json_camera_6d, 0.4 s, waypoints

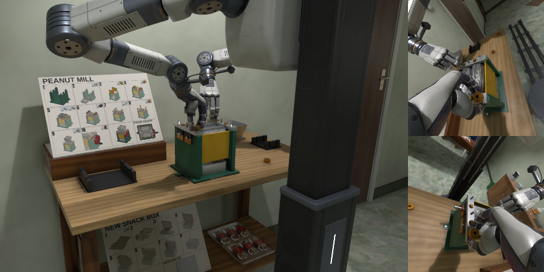R 35 -86 1318, -2 96 28, 13 28 -95, 31, tips 15 24 124, 23 70 125, 6 70 125, -10 42 65, -22 39 59. L -27 -35 1136, -2 96 27, -54 22 -81, 31, tips 15 -24 124, 24 -69 126, 6 -70 125, -9 -40 66, -21 -39 59. Base. Camera 1261, 1 -96 -28
{"right": {"position": [0.035, -0.086, 1.318], "rotation": [0.991, -0.016, 0.136, 0.135, 0.276, -0.952], "gripper": 0.031, "thumb": [0.015, 0.024, 0.124], "index": [0.023, 0.070, 0.125], "middle": [0.006, 0.070, 0.125], "ring": [-0.010, 0.042, 0.065], "little": [-0.022, 0.039, 0.059]}, "left": {"position": [-0.027, -0.035, 1.136], "rotation": [0.840, 0.157, -0.519, -0.542, 0.216, -0.812], "gripper": 0.031, "thumb": [0.015, -0.024, 0.124], "index": [0.024, -0.069, 0.126], "middle": [0.006, -0.070, 0.125], "ring": [-0.009, -0.040, 0.066], "little": [-0.021, -0.039, 0.059]}, "base": [0.000, 0.000, 0.000]}

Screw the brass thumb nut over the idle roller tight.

{"right": {"position": [0.035, -0.087, 1.317], "rotation": [0.502, -0.230, 0.834, 0.865, 0.156, -0.477], "gripper": 0.030, "thumb": [0.014, 0.024, 0.124], "index": [0.024, 0.069, 0.125], "middle": [0.006, 0.070, 0.125], "ring": [-0.010, 0.040, 0.066], "little": [-0.021, 0.039, 0.059]}, "left": {"position": [-0.027, -0.036, 1.137], "rotation": [0.953, -0.069, 0.296, 0.303, 0.269, -0.914], "gripper": 0.030, "thumb": [0.015, -0.024, 0.124], "index": [0.024, -0.069, 0.126], "middle": [0.006, -0.070, 0.125], "ring": [-0.009, -0.040, 0.066], "little": [-0.021, -0.039, 0.059]}, "base": [0.000, 0.000, 0.000]}
